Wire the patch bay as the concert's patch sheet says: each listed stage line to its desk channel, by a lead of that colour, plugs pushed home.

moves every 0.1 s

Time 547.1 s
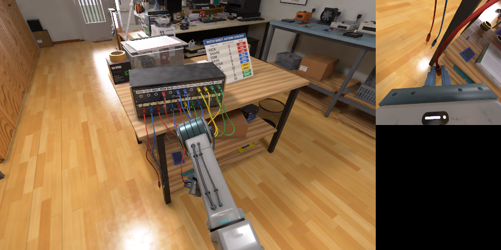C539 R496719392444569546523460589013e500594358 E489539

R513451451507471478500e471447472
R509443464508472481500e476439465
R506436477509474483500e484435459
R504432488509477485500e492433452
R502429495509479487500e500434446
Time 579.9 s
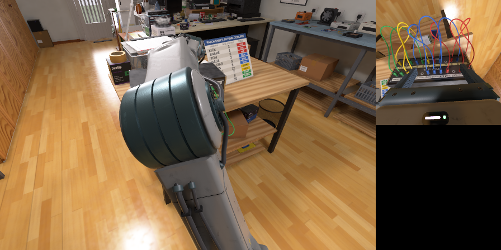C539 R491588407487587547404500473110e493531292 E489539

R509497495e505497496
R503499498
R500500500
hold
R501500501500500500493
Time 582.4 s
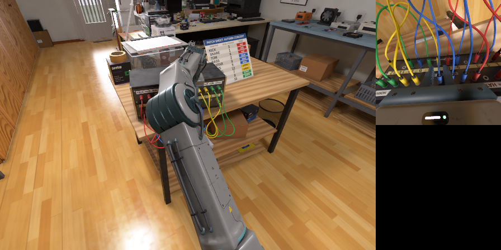C539 R498611440490593536403500475022e490555331 E489539

R497528511
R497528511
R498526510
R497524510e496515510
R498518507e496512507
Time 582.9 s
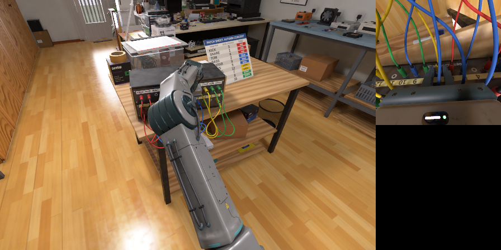C539 R496627446490593536403500475022e488562337 E489539

R499511504
R500504502
hold
hold
R500500500500500500478
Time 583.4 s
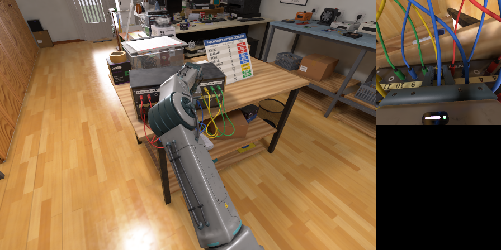C539 R496628447490593536403500475020e488564339 E489539

hold
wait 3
R500500501
R500500502
R500500504
R499500505
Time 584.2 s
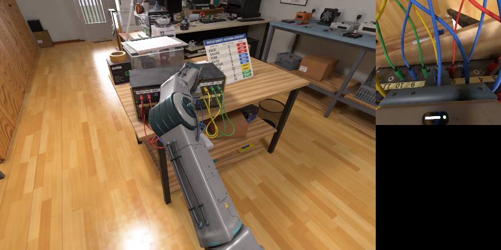C539 R496628447490593535403499474012e488565339 E489539

R499500506
R499500506
hold
hold
R499500503502500500510
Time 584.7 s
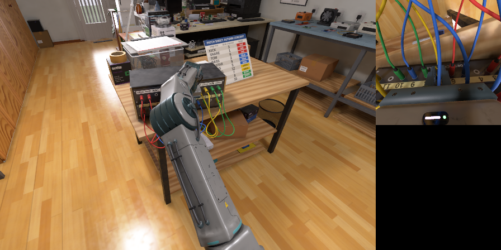C539 R496628448490593534403499474012e489566340 E489539

R500500501
hold
R500498499
R500494497
R501486494
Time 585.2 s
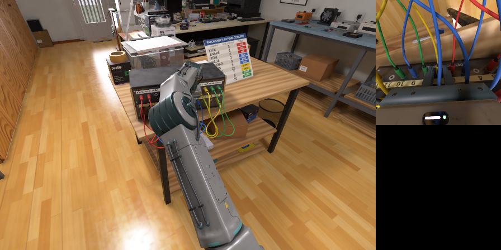C539 R496627447490593536403500474022e488564339 E489539

R503474489
R505463484500500500503
R506454479
R504452475501500500525e500474475
R500457469502500500500
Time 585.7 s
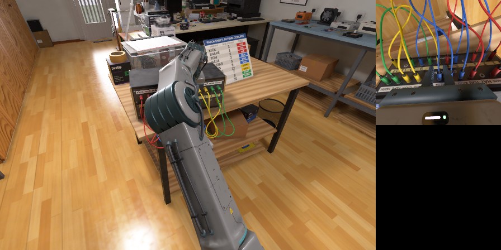C539 R498608438490592537403500474022e489553329 E489539

R495464461502500500540
R492469456503500501540
R491473453504500501540
R490478455504500501540e505471446
R491481460503500501537e508477453
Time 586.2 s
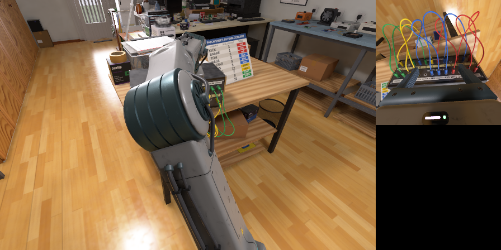C539 R494592416489589543403500474101e490535303 E489539

R494486471502500501500e508484466
R496491482e507491478
R498496492500500500500
hold
hold
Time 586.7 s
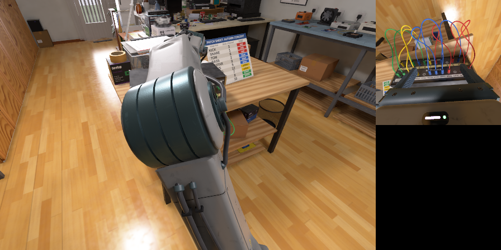C539 R492587407488588545403500474110e493530292 E489539

hold
hold
hold
hold
hold
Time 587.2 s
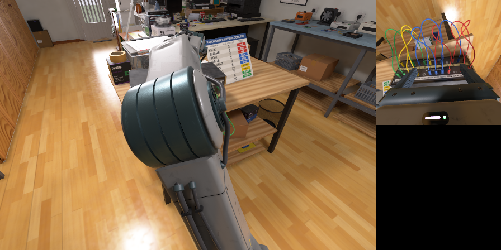C539 R492587407488588545403500474110e493530292 E489539

hold
hold
hold
hold
hold
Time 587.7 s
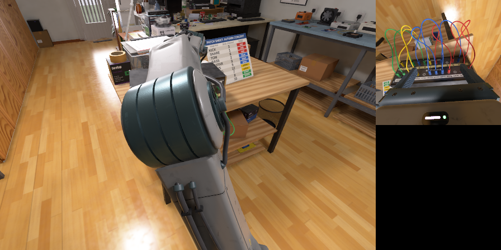C539 R492587407488588545403500474110e493530292 E489539

done
